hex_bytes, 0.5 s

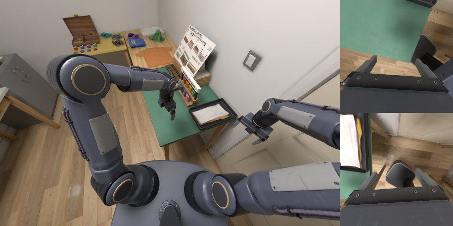R 389 549 250, 1 100 1, 57 1 -82, 107. L -15 551 400, 0 100 1, 49 1 -87, 110. Base. Head 5 55. Camera 758, 0 82 57, 100 0 0

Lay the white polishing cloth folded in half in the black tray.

7A48557DC7E87E87DA06079E7BE7DF7D97FA7D3000800800800800800
